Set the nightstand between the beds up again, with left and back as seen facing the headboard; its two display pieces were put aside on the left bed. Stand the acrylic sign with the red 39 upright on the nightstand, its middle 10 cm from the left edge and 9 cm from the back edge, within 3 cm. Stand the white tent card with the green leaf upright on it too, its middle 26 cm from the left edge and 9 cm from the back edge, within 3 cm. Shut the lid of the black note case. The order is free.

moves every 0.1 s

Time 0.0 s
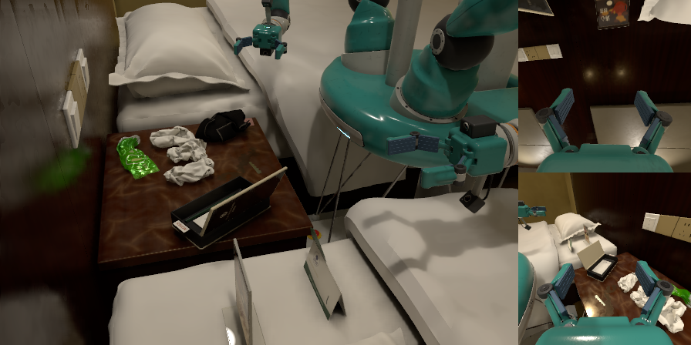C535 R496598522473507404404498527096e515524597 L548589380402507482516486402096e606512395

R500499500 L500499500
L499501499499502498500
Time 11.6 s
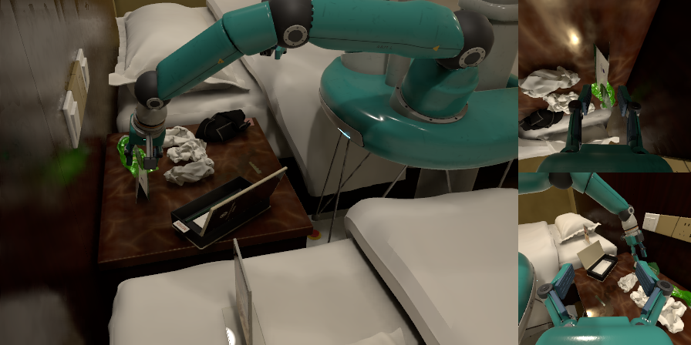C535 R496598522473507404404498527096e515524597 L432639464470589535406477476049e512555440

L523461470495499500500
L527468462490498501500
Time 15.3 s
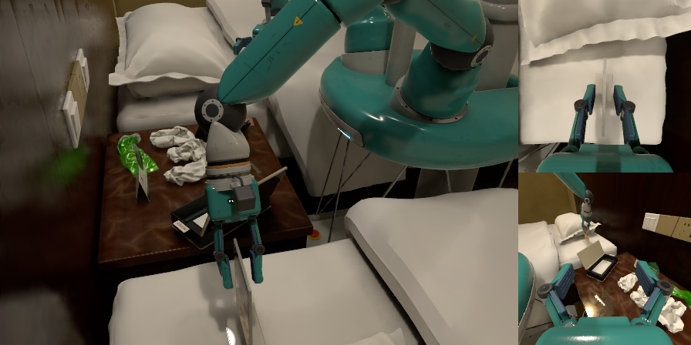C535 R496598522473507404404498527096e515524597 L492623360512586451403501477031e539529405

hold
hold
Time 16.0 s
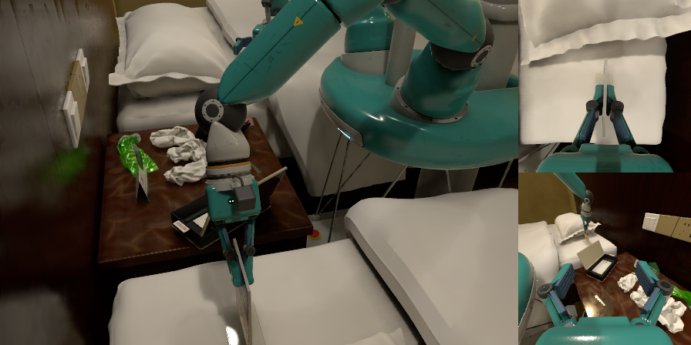C535 R496598522473507404404498527096e515524597 L492623360512586451403500477003e539529405

L497472504500502500500
L486468514500504500500
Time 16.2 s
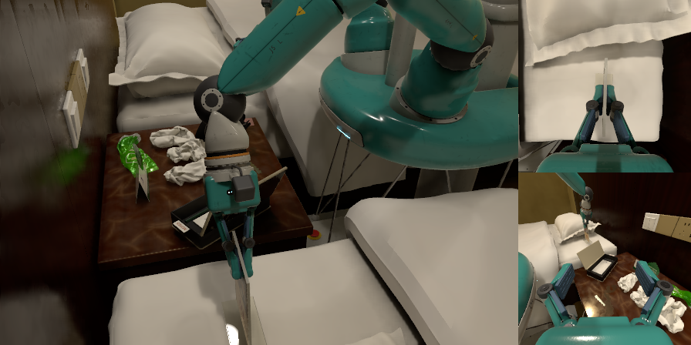C535 R496598522473507404404498527096e515524597 L491618360511586451402500478003e541526406

L475475524500507500500
L466488531500508500500
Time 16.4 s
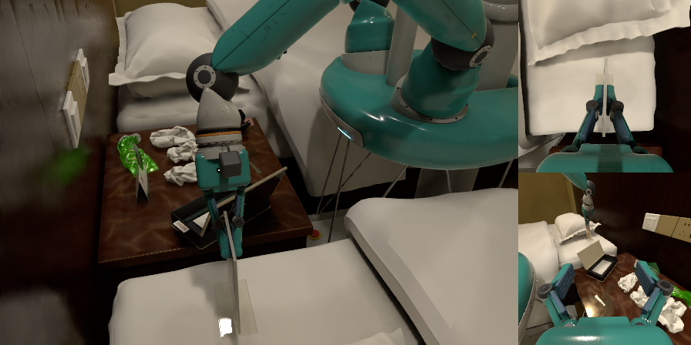C535 R496598522473507404404498527096e515524597 L486612365509586451401501483003e540523410

L461498535500508500500
L459504536500507500500
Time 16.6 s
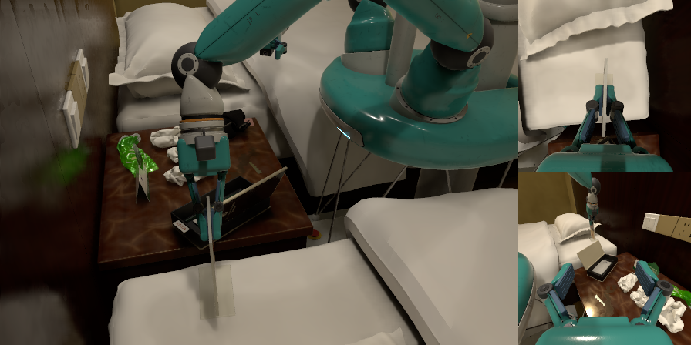C535 R496598522473507404404498527096e515524597 L480612371507587450401501487003e535525414

L459504537500507501500
L461504538500508501500
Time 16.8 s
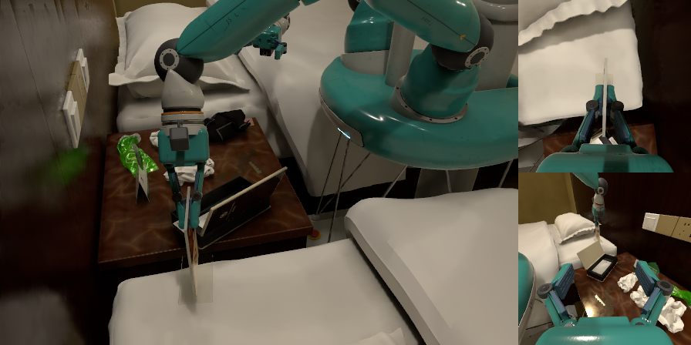C535 R496598522473507404404498527096e515524597 L469613381504587450400501494003e530529418

L463503540500508501500
L466504543500508500500
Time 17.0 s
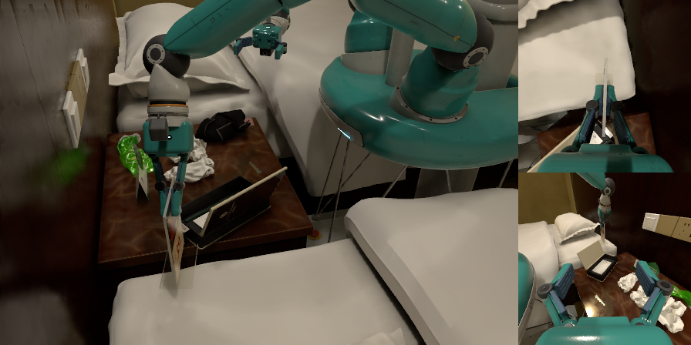C535 R496598522473507404404498527096e515524597 L461614389501587450400500500003e525532424

L468504545500508500500
L471504546499508501500
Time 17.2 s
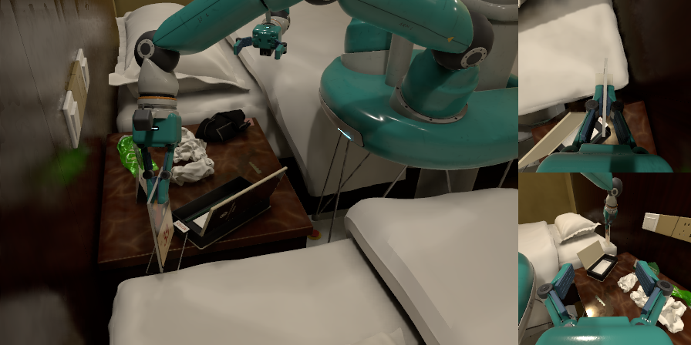C535 R496598522473507404404498527096e515524597 L454616399498587450400501506003e521535430

L474504548500508501500
L477504549500508500500
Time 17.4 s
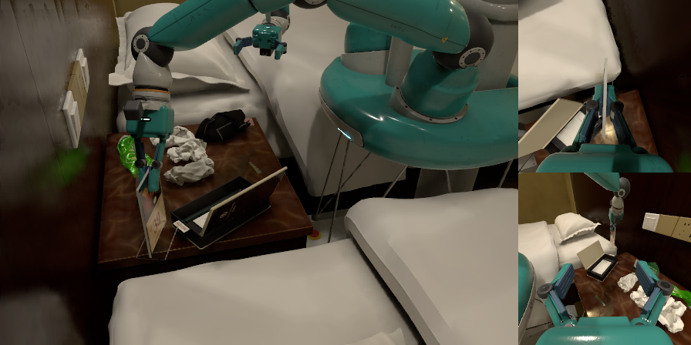C535 R496598522473507404404498527096e515524597 L448617410495586450401500511003e518538436

L478504550500508500500
L478507549500508500500
